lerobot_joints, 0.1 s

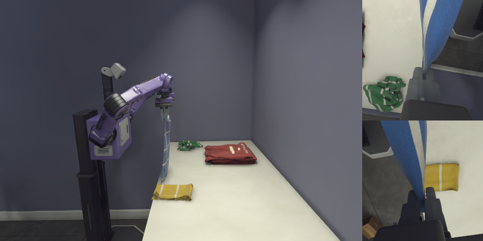R joints 143 39 73 100 -2 -127 13, 407 -139 1184, 0 0 -100, 100 1 0, 11. L joints 143 37 74 100 -2 -125 16, 402 124 1184, 0 -1 -100, -100 -1 0, 3. Torso joints 702. Base. Camera 559 -1463 1456, -4 98 -21, 100 4 -3
{"right_j1.pos": 143.2, "right_j2.pos": 38.9, "right_j3.pos": 73.3, "right_j4.pos": 99.8, "right_j5.pos": -2.2, "right_j6.pos": -126.8, "right_j7.pos": 13.4, "right_grip.pos": 12, "left_j1.pos": 143.0, "left_j2.pos": 37.2, "left_j3.pos": 74.2, "left_j4.pos": 99.8, "left_j5.pos": -2.2, "left_j6.pos": -125.2, "left_j7.pos": 15.7, "left_grip.pos": 3, "t1.pos": 701.6, "forward.pos": 0.0, "left.pos": 0.0, "turn_left.pos": 0.0}

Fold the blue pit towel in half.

{"right_j1.pos": 150.8, "right_j2.pos": 39.3, "right_j3.pos": 72.9, "right_j4.pos": 100.8, "right_j5.pos": 8.1, "right_j6.pos": -132.4, "right_j7.pos": 18.7, "right_grip.pos": 5, "left_j1.pos": 150.6, "left_j2.pos": 37.4, "left_j3.pos": 73.7, "left_j4.pos": 100.7, "left_j5.pos": 7.9, "left_j6.pos": -130.2, "left_j7.pos": 20.5, "left_grip.pos": 1, "t1.pos": 701.8, "forward.pos": 0.0, "left.pos": 0.0, "turn_left.pos": 0.0}
